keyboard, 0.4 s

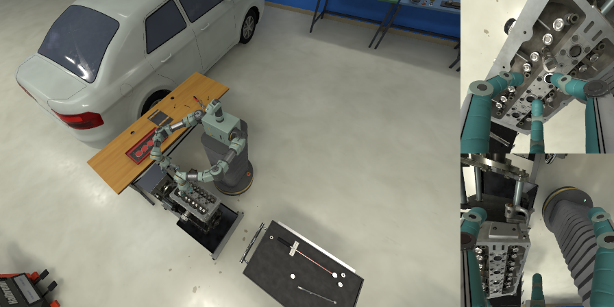R -654 1482 740, 14 99 6, 75 -14 65, 142, tips 0 -82 146, 71 41 147, -71 41 147. L -497 1498 511, -9 99 -14, -53 7 84, 44, tips 0 30 146, 26 -15 147, -26 -15 146. Base. Camera 2515, -7 87 49, 100 9 0

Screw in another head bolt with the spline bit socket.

L> a10 f1 w7
